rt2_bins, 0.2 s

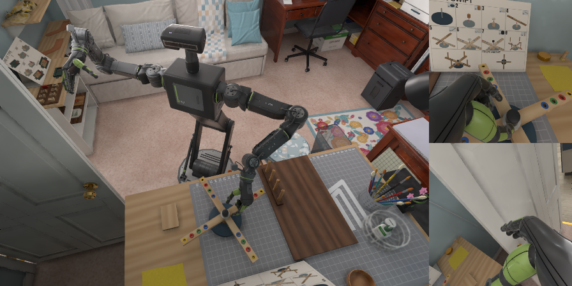R 371 -336 1386, 40 77 -49, 84 -52 -13, 96, tips 15 -12 123, 21 106 124, 4 106 125, -13 107 122, -28 104 102. L 497 391 1006, 49 -45 -74, -68 -73 0, 28, tips 15 -17 124, 15 -76 125, 6 -43 74, -10 -40 66, -22 -39 59. Base. Camera 854 493 1970, -54 -26 -80, -39 92 -3

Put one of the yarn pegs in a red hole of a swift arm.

0 128 128 128 128 128 128 0 128 128 128 128 128 128 128 128 128 128 128 128 128 128 128 127 129 128 128 128 128 181 128 128 128 128 128 128 128 128 128 128 128 128 128 128 128 128 128 128
